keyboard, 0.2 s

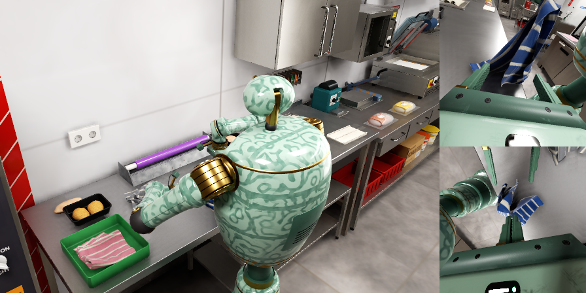R 12 853 1338, -4 100 3, -56 -5 82, 1. L -62 968 1316, 86 31 40, 43 -4 -90, 94. Base. Camera 1105, 1 48 88, 100 -3 0

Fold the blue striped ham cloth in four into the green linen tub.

R> x1 L> d10 f5 w3
